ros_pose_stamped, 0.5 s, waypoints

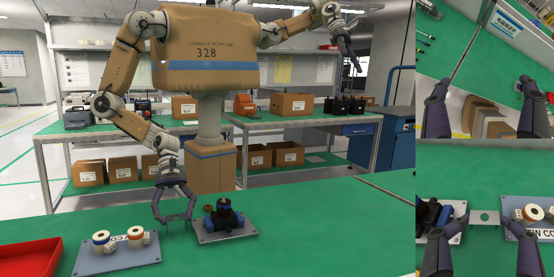R 387 -309 50, 75 -17 -64, -23 -97 0, 49, tips 0 -33 146, 0 32 146. L 370 372 455, 60 -21 -77, 16 -91 37, 126, tips 0 75 146, 0 -74 147. Base. Camera 955 -515 419, -85 46 -25, 47 88 0
right_pose: {position: {x: 0.3868, y: -0.3093, z: 0.0496}, orientation: {x: 0.900, y: -0.103, z: 0.420, w: 0.048}}
right_gripper: {position: 0.0490}
right_thumb: {thumb_x: 0.0000, thumb_y: -0.0334, thumb_z: 0.1457}
right_index: {index_x: 0.0000, index_y: 0.0321, index_z: 0.1465}
left_pose: {position: {x: 0.3698, y: 0.3716, z: 0.4551}, orientation: {x: 0.931, y: 0.137, z: 0.301, w: 0.155}}
left_gripper: {position: 0.1261}
left_thumb: {thumb_x: 0.0000, thumb_y: 0.0746, thumb_z: 0.1460}
left_index: {index_x: 0.0000, index_y: -0.0741, index_z: 0.1465}
base: {forward: 0.0000, left: 0.0000, turn_left: 0.000}

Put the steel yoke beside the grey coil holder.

right_pose: {position: {x: 0.3868, y: -0.3088, z: 0.0375}, orientation: {x: 0.901, y: -0.103, z: 0.419, w: 0.047}}
right_gripper: {position: 0.0559}
right_thumb: {thumb_x: 0.0000, thumb_y: -0.0380, thumb_z: 0.1459}
right_index: {index_x: 0.0000, index_y: 0.0366, index_z: 0.1467}
left_pose: {position: {x: 0.3697, y: 0.3714, z: 0.4552}, orientation: {x: 0.931, y: 0.137, z: 0.301, w: 0.155}}
base: {forward: 0.0000, left: -0.0001, turn_left: 0.000}
